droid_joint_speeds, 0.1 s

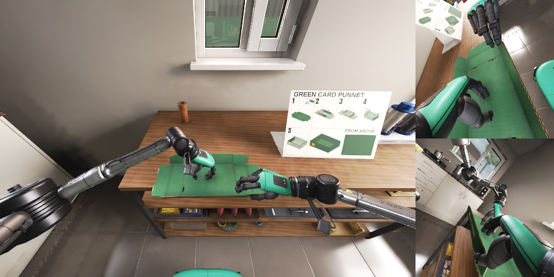R joints 33 78 -62 116 -21 32 72, 372 -136 48, 16 56 -82, 22 79 58, 50, tips 15 14 125, 23 79 126, 6 79 125, -10 40 66, -22 39 59. L joints 58 33 -66 100 65 -70 -15, 455 23 22, -5 18 -98, -29 94 19, 31, tips 15 -24 124, 24 -70 125, 6 -70 125, -10 -40 66, -22 -39 59. Torso joints 249. Base. Head 0 35. Camera 139 -1 509, 75 0 -67, 0 -100 0

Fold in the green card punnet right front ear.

[0.30, -0.30, -0.07, -0.28, -0.32, 0.08, 0.41, 0.48, 0.000, 0.000, 0.000, 0.000, 0.000, 0.000, 0.000, 0.000, 0.000, 0.000, 0.000, 0.000, 0.000, 0.000, 0.000, 0.00, 0.00, 0.00, -0.01, 0.00, 0.00, 0.00, 0.67, 0.000, 0.000, 0.000, 0.000, 0.000, 0.000, 0.000, 0.000, 0.000, 0.000, 0.000, 0.000, 0.000, 0.000, 0.000, 0.000, 0.000, 0.000, 0.00, 0.00, 0.00]
